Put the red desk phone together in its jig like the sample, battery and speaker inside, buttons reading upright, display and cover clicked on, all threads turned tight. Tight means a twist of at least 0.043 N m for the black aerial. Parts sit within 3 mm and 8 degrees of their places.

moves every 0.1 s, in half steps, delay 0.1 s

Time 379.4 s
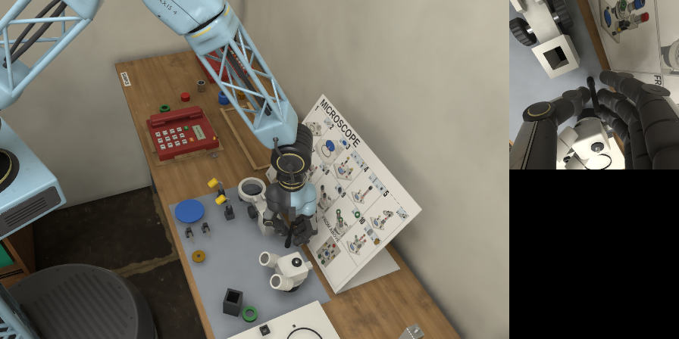C547 R535719399510599500599490496007t500484676i530515678m500514679r470513678e456559407

Rt500499500i500495500m500500499r500495500
Ri500495500m500500499r500495500
Ri500495500
Rt500502500i500501500r500499500
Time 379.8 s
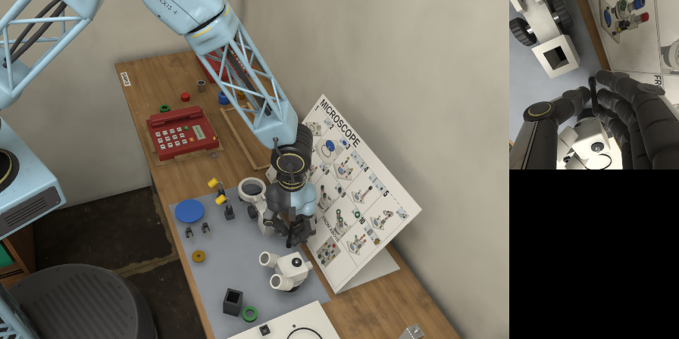C547 R535719399510599500599490496008t500483676i530509678m500514678r470508678e456559407

Rt500505498i500500499m500498499r500499499
Rt500507498i500499499m500496499r500498499
Rt500508497i500497499m500495499
Rm500495498r500498499
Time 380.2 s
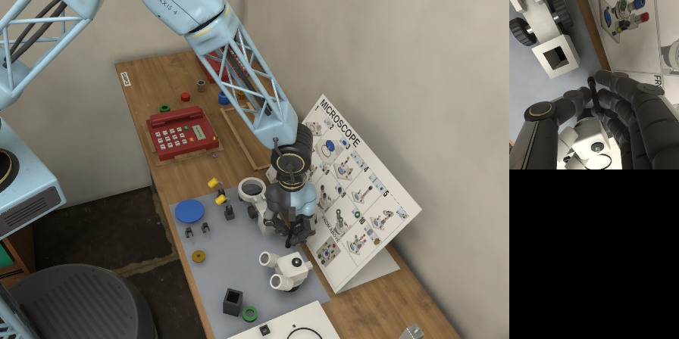C547 R535719399510599500599490496006t500486675i530509677m500515678r470506677e456559407

R500496500m500493498r500498499
R500474500m500492497
R497446503500498500500i500499500
R489424516500490500500
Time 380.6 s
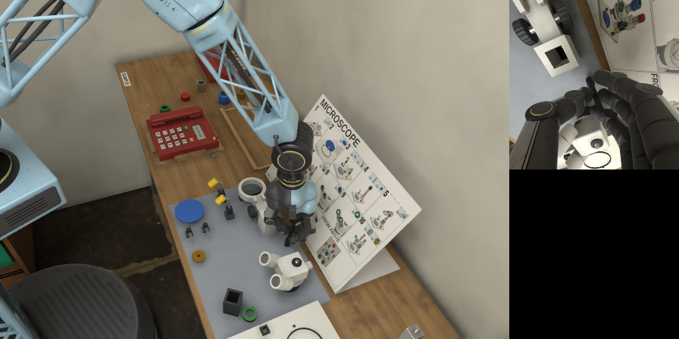C547 R535714399510599500599490497005t500487675i530507677m500515678r470504677e453555407

R480420534500480500500
R466440559500464500500
R453464582500450500500
R445482592499442502500
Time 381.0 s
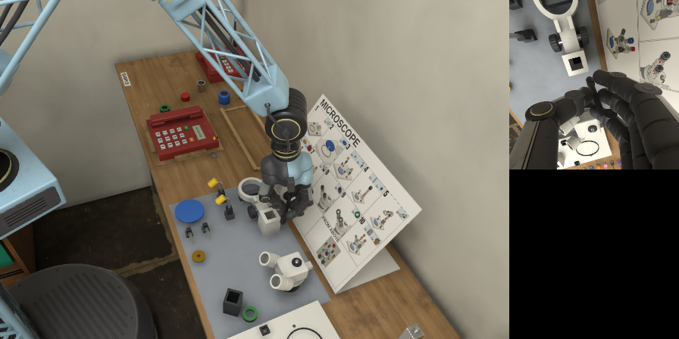C547 R528701411510599502597489521005t500487675i530507677m500515678r470504677e443546408

R447484595499442502500
R447484595499442502500
R446484597500442500500
R446488597502442501500
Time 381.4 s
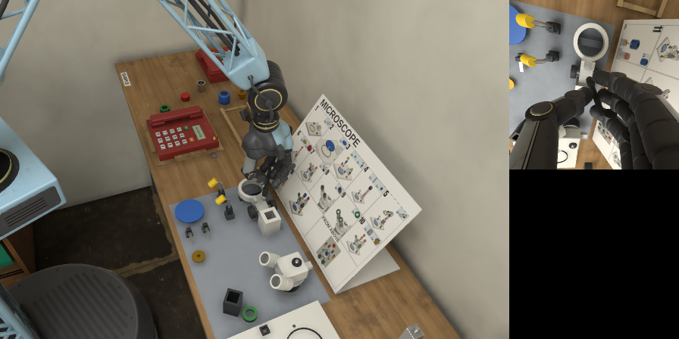C547 R517698431508599505580490559005t500487675i530506677m500515678r470504677e436542410

R445492594501442502500
R447498593501440502500
R447504595500440500500
R444506596500442500500
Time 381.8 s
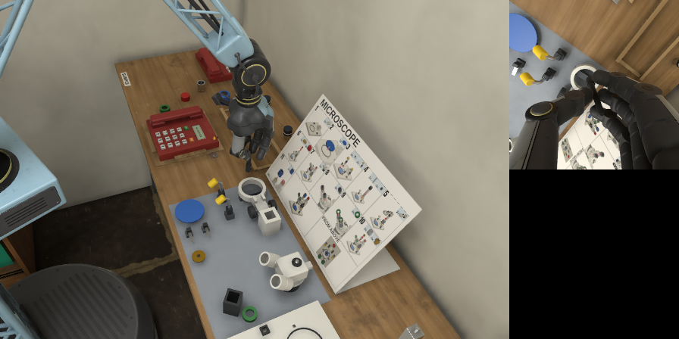C547 R506697451505600508548490587005t500487675i530506677m500515678r470504677e433540413

R444506596502442501500
R447504595502442501500
R447506595502442501500
R446506597500440500500
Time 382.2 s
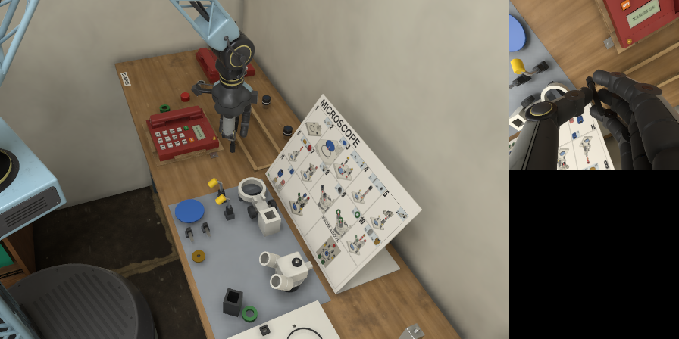C547 R494698472501599510507490599005t500487675i530506677m500515678r470504677e434541417

R449508593499442502500
R454512584499448502500
R460520572502456501500
R471528550502470501500
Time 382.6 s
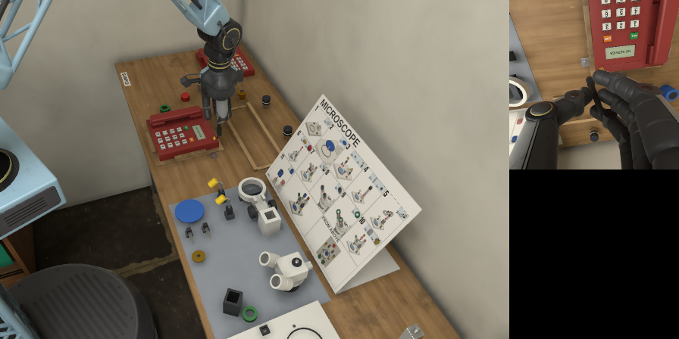C547 R484701490497600509469491595005t500487675i530506677m500515678r470504677e437545424

R484530526502484501500
R495522511t500504499m500491497
R499508504500498500500
hold
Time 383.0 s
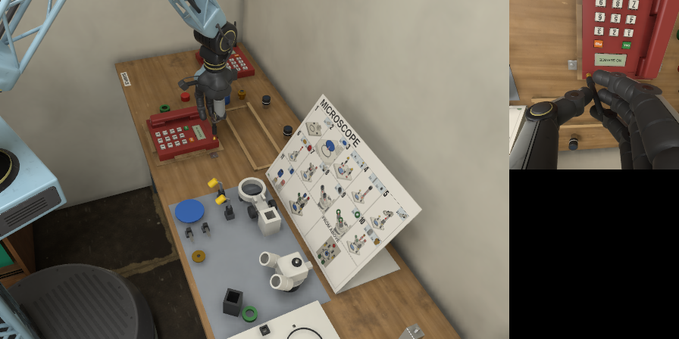C547 R482706493496600509462490592005t500486676i530506677m500514678r470504677e440548427

hold
R501500498502500501500
R501504496504500501500t500506498r500499500
R502508494505500504500
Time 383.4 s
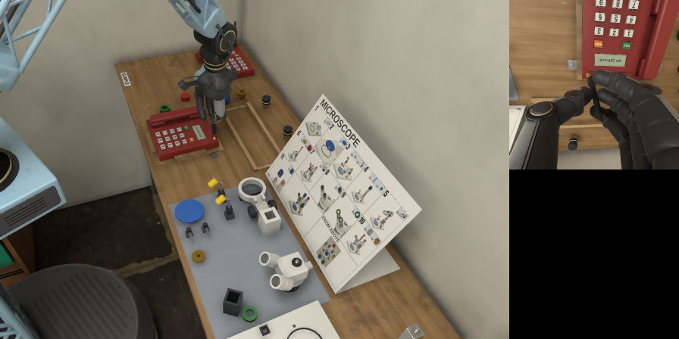C547 R482706493495599510462489592005t500486676i530506677m500514678r470504677e440548426

R502510492505500504500
R504510495506500502500
R501508498
R500508500
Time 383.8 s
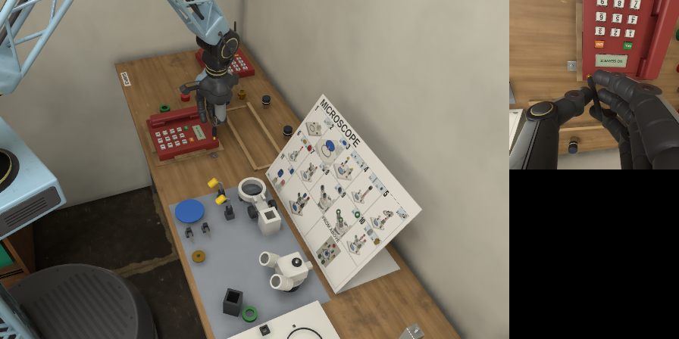C547 R483708492494599513462485591005t500486676i530506677m500514678r470503677e443550423

R500508500
R500510500
R500500500
hold
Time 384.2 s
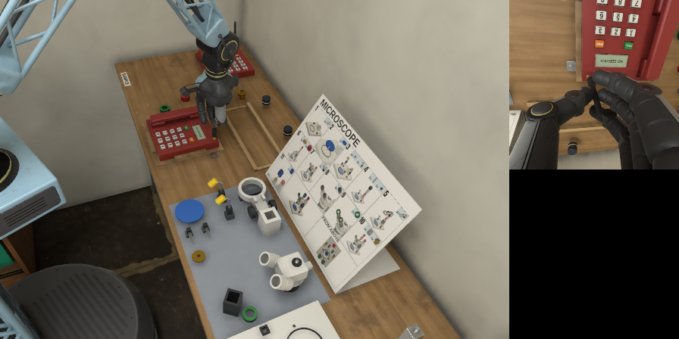C547 R483709493494599513462485591005t500487676i530506677m500514678r470503677e443550423

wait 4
Ri500499500m500490496
R501498498
hold
R500496500
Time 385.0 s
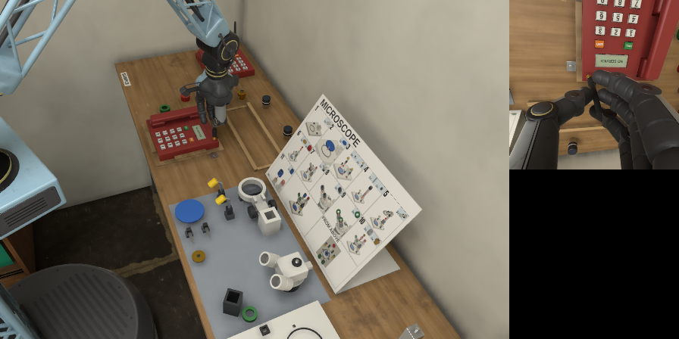C547 R483708492494599513462485591005t500486676i530506677m500514678r470503677e443550423

R499494502
hold
hold
hold
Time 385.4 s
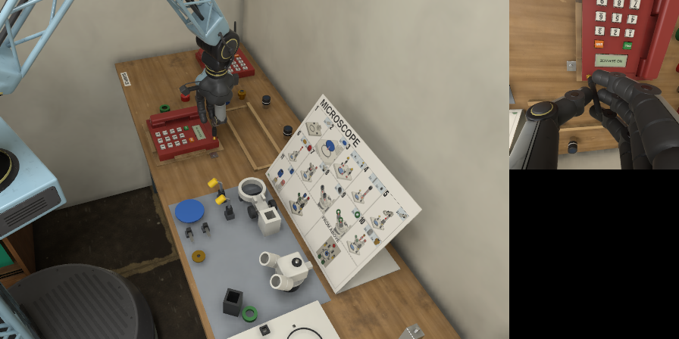C547 R483708492494599513462485591005t500486676i530506677m500514678r470503677e443550423

R501500498498500501500
R501498498
R500498500498500501500
R498502499
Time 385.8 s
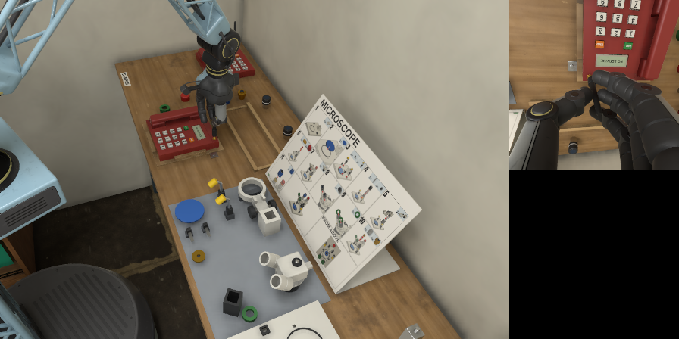C547 R483707492493599512462486592005t500486676i530506677m500514678r470503677e443550424

R498508499
R500510500
R500508500
R500508500
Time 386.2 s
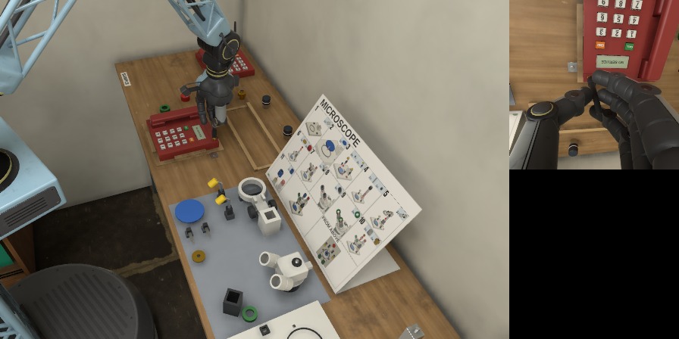C547 R483709492493599512462487592005t500486676i530506677m500514678r470503677e444551424

R500510500
R500510500
R500498500
hold
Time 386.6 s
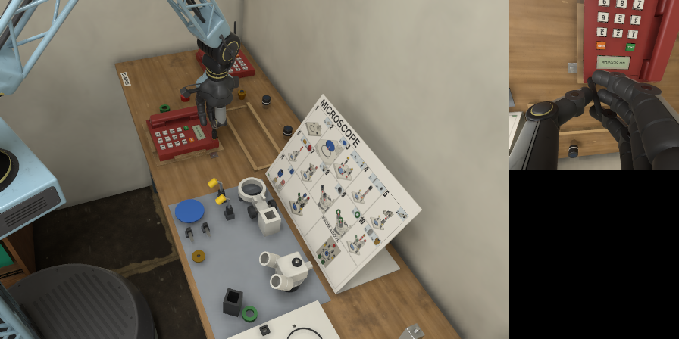C547 R483710492493599512462487592005t500487676i530506677m500514678r470503677e444551424

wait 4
Rt500503499m500495498
Rt500501500m500499500
Rt500499500i500501500m500501500r500501500
Rt500499500
Rt500499500i500502500m500501500r500502500
Rt500498500i500502500m500501500r500502500
Rt500494499i500506500m500505499r500506500
Rt500490499i500512501m500508499r500514501
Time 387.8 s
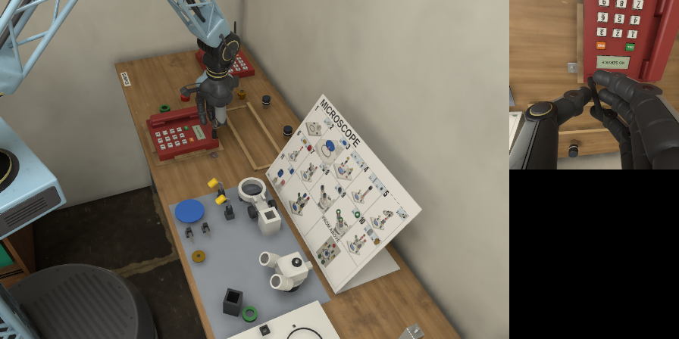C547 R483709492493599512462487592009t500484676i530508677m500517679r470505676e444551424

Rt500489499i500514501m500510499r500517501
Rt500493500i500512501m500506500
hold
Rm500499501r500503501
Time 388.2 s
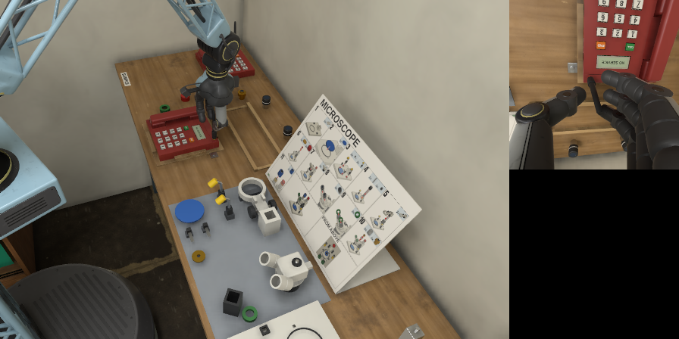C547 R483710492493599512462487592028t500474675i530522678m500525678r470521677e444551424

R500510500
R500524500m500498500
R500536500
R500538500
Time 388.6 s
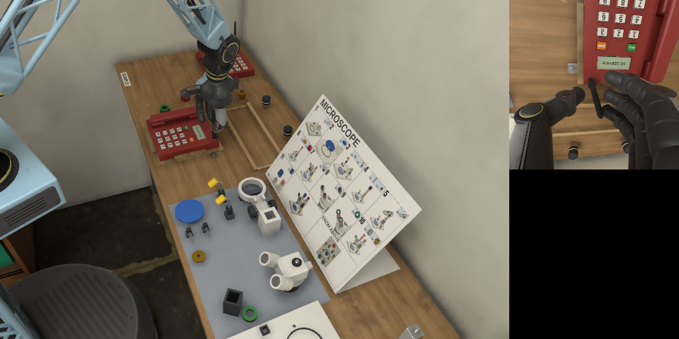C547 R483713492493599512462487592027t500474676i530523678m500524678r470523678e446553426

R500538500
R502536501
R500528500498480499500
R500514500495442496500
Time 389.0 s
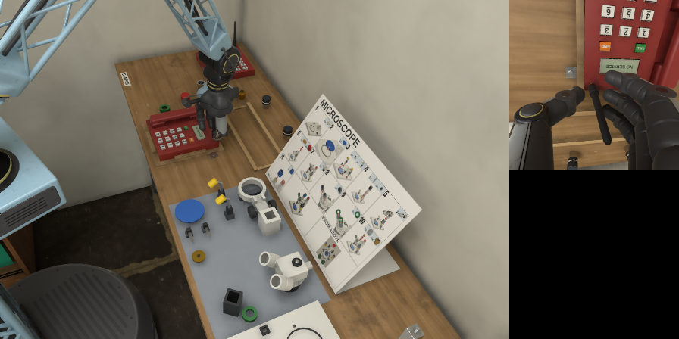C547 R483721492493599511461487591027t500474676i530523678m500524678r470523678e450558428

R499502502493412494500
R499500502494402492500
R498500501497402491500
R499500502498404491500
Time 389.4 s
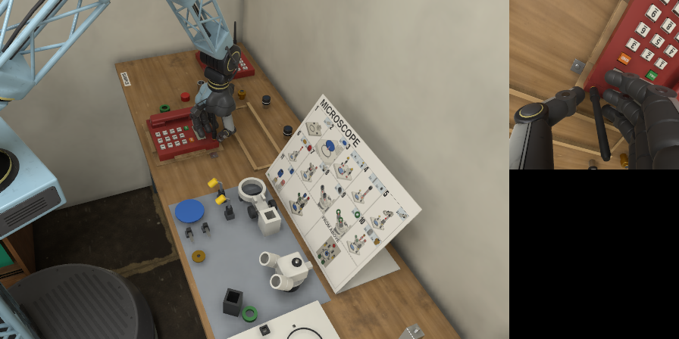C547 R482722492493600503415493552027t500474676i530524678m500524678r470523678e454561427

R498500499498404491500
R498500499501402490500
R499500498502402492500
R501500498501404496500
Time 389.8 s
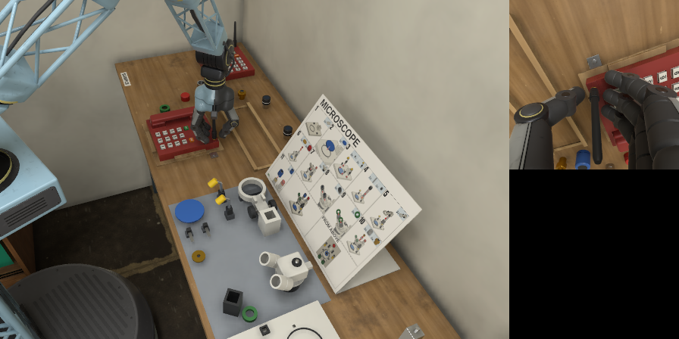C547 R482722492499600500401499483027t500474676i530524678m500524678r470523678e457563423

R502500499500404500500
R500500500500402500500
R501500498500424500500
R500500500500462500500
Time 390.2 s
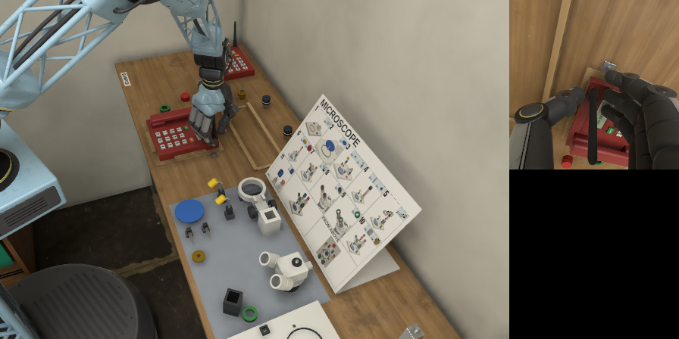C547 R483722492500600500436500423027t500474676i530524678m500524678r470523678e462567416

hold
hold
hold
Rt500503500i500497500m500497500r500496500
Rt500504500i500496500m500495500r500495500
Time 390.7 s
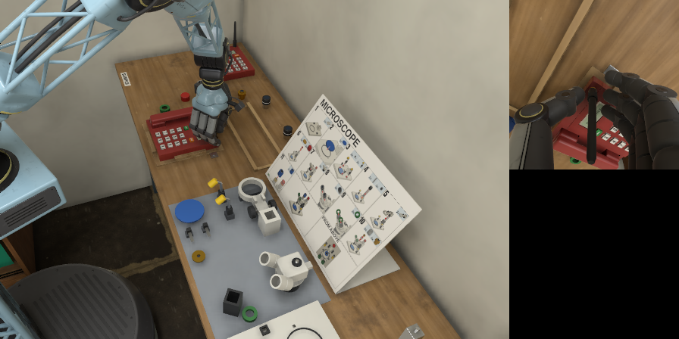C547 R483722492500600500443500418027t500474676i530524678m500524678r470523678e463567415

Ri500496500r500494500
Rt500504500i500496500m500495500r500494500
Rt500504500i500496500m500495500r500494500
Rt500504500i500496500m500495500r500494500
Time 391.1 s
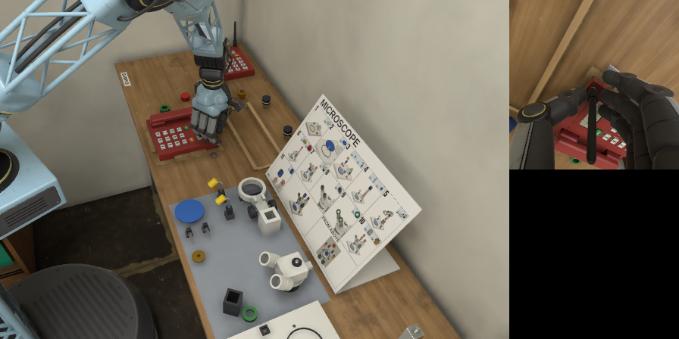C547 R483722492500600500443500418017t500478675i530519678m500518678r470517678e463567415

Rt500499500i500495500m500495500r500494500
Ri500495500m500495500r500494500
Ri500495500m500499500r500494500
Ri500495500
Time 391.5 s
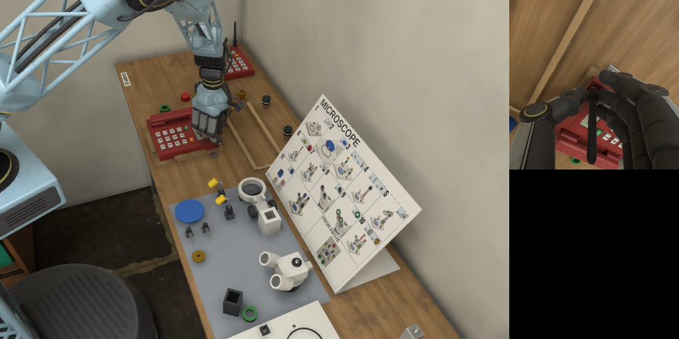C547 R482722492500600500443500418013t500478676i530514678m500514679r470510679e463567415

Ri500495500m500501499
Ri500495500
Rt500504499i500499499m500497499r500497499
Rt500511496i500497498m500492498r500494497
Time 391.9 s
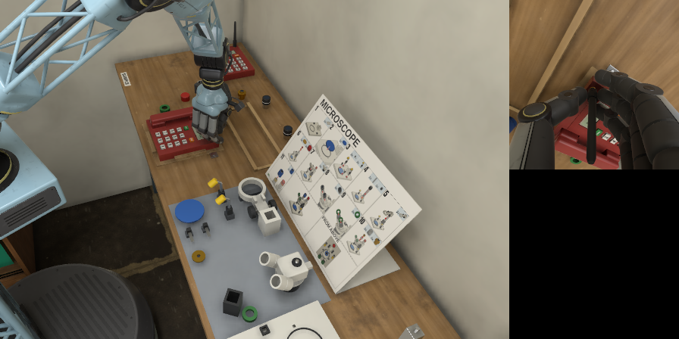C547 R483722492500600500443500418014t500478676i530508678m500515678r470507678e463567415

Rt500517493i500494496m500489496r500491495
Rt500517493m500489496r500492496
R498498499500522500500i500495498m500488496r500494498
R498498499500560500500m500487495
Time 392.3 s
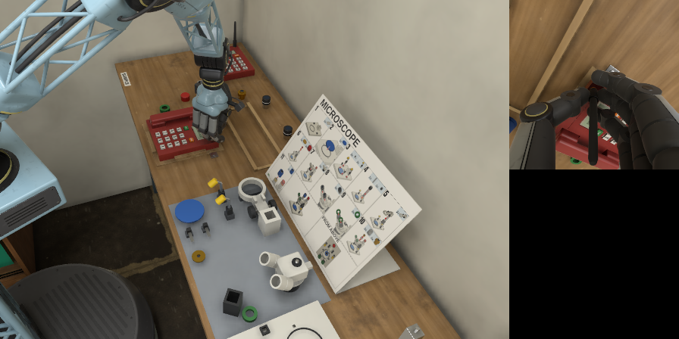C547 R483722492500600500442500419009t500482674i530503674m500515678r470498674e462567416

R500498500500590500500m500486495
R500498500500600500500i500499500m500485495
R500498500501602498500i500499500r500499500
R500498500501604498500m500484494
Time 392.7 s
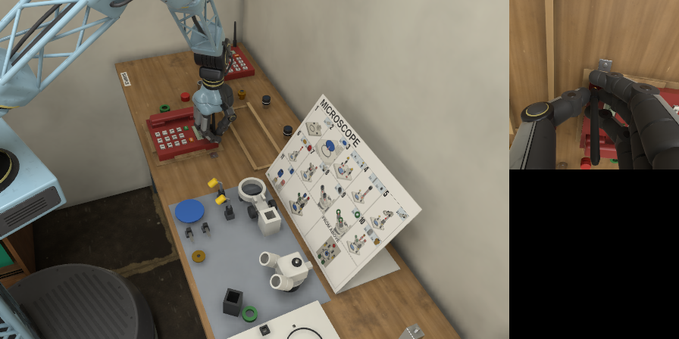C547 R482722492500600500405499470009t500483674i530501674m500515679r470496674e456562424

R500498500500606500500
R500498500500608500500
R502498501500608500500
R502498501499610498500
